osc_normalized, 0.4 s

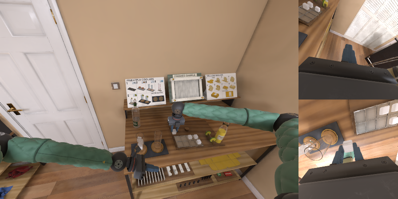R 629 -331 205, 0 0 -100, -15 -99 0, 28. L 406 -123 192, -23 -91 -35, -94 12 31, 0. Base. Camera 151 -24 801, 83 -19 -52, -22 -97 0

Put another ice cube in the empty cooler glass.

[0.060, 0.517, 0.206, 0.000, 0.000, 0.000, 0.66, 0.003, 0.001, -0.001, 0.000, 0.000, 0.000, 0.99, 0.000, 0.000, 0.000]
